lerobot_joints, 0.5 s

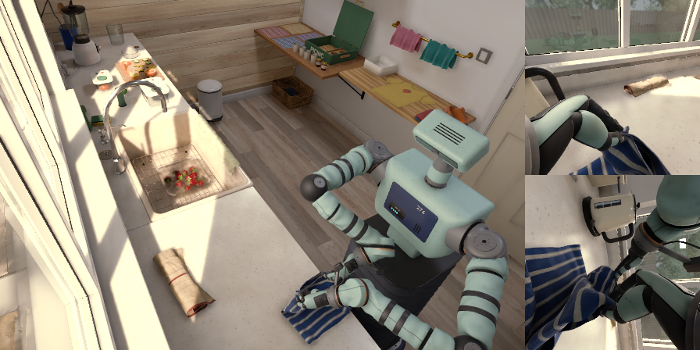R joints 97 16 -97 119 106 -151 162, 374 -10 1042, 33 -50 -80, 94 26 22, 1, tips 13 29 105, 17 42 105, 4 43 106. L joints 66 48 -70 110 51 -54 121, 500 5 1043, 1 -65 -76, -100 -3 0, 0, tips 12 -28 105, 17 -39 104, 4 -39 104. Torso joints 337. Base. Camera 938 397 2063, -41 -62 -67, -86 51 6
{"right_j1.pos": 96.7, "right_j2.pos": 16.4, "right_j3.pos": -97.0, "right_j4.pos": 119.4, "right_j5.pos": 106.1, "right_j6.pos": -151.3, "right_j7.pos": 161.8, "right_grip.pos": 1, "right_thumb_x.pos": 13.1, "right_thumb_y.pos": 29.4, "right_thumb_z.pos": 105.2, "right_index_x.pos": 17.2, "right_index_y.pos": 42.1, "right_index_z.pos": 105.4, "right_middle_x.pos": 4.1, "right_middle_y.pos": 43.3, "right_middle_z.pos": 105.6, "left_j1.pos": 66.3, "left_j2.pos": 47.9, "left_j3.pos": -70.3, "left_j4.pos": 109.7, "left_j5.pos": 50.6, "left_j6.pos": -53.5, "left_j7.pos": 121.3, "left_grip.pos": 0, "left_thumb_x.pos": 11.7, "left_thumb_y.pos": -28.4, "left_thumb_z.pos": 104.6, "left_index_x.pos": 16.8, "left_index_y.pos": -39.0, "left_index_z.pos": 104.4, "left_middle_x.pos": 4.0, "left_middle_y.pos": -39.1, "left_middle_z.pos": 104.2, "t1.pos": 337.5, "forward.pos": 0.0, "left.pos": 0.0, "turn_left.pos": 0.0}

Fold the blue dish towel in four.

{"right_j1.pos": 103.1, "right_j2.pos": 0.9, "right_j3.pos": -103.0, "right_j4.pos": 103.3, "right_j5.pos": 107.6, "right_j6.pos": -142.3, "right_j7.pos": 154.8, "right_grip.pos": 0, "right_thumb_x.pos": 15.3, "right_thumb_y.pos": 53.7, "right_thumb_z.pos": 95.6, "right_index_x.pos": 16.2, "right_index_y.pos": 26.9, "right_index_z.pos": 98.1, "right_middle_x.pos": 4.2, "right_middle_y.pos": 35.0, "right_middle_z.pos": 101.5, "left_j1.pos": 53.6, "left_j2.pos": 55.7, "left_j3.pos": -66.4, "left_j4.pos": 110.7, "left_j5.pos": 39.2, "left_j6.pos": -34.6, "left_j7.pos": 116.9, "left_grip.pos": 0, "left_thumb_x.pos": 15.4, "left_thumb_y.pos": -51.1, "left_thumb_z.pos": 95.6, "left_index_x.pos": 16.2, "left_index_y.pos": -26.3, "left_index_z.pos": 98.5, "left_middle_x.pos": 4.2, "left_middle_y.pos": -34.5, "left_middle_z.pos": 101.4, "t1.pos": 338.6, "forward.pos": -0.1, "left.pos": 0.0, "turn_left.pos": 0.0}
